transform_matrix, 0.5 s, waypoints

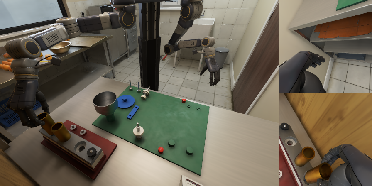R 515 -616 990, 1 0 -100, 98 -21 1, 32, tips 15 24 124, 23 71 125, 6 71 125, -10 42 56, -22 42 51. L 302 269 833, -9 0 -100, -100 0 9, 96, tips 15 12 123, 21 -106 124, 4 -106 125, -13 -107 122, -28 -104 102. Base. Camera 898 -341 1321, -76 17 -63, 26 96 -6
right matrix: 0.212 0.977 0.010 0.515 0.977 -0.211 -0.002 -0.616 0.000 0.011 -1.000 0.990; gripper: 0.032; thumb: 0.015 0.024 0.124; index: 0.023 0.071 0.125; middle: 0.006 0.071 0.125; ring: -0.010 0.042 0.056; little: -0.022 0.042 0.051
left matrix: -0.003 -0.996 -0.090 0.302 -1.000 0.003 0.001 0.269 -0.001 0.090 -0.996 0.833; gripper: 0.096; thumb: 0.015 0.012 0.123; index: 0.021 -0.106 0.124; middle: 0.004 -0.106 0.125; ring: -0.013 -0.107 0.122; little: -0.028 -0.104 0.102
base: 0.000 0.000 0.000

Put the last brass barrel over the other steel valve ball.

right matrix: 0.211 0.977 0.011 0.515 0.977 -0.211 -0.009 -0.614 -0.007 0.013 -1.000 0.978; gripper: 0.017; thumb: 0.017 0.046 0.117; index: 0.023 0.060 0.122; middle: 0.005 0.061 0.121; ring: -0.011 0.042 0.056; little: -0.021 0.041 0.052
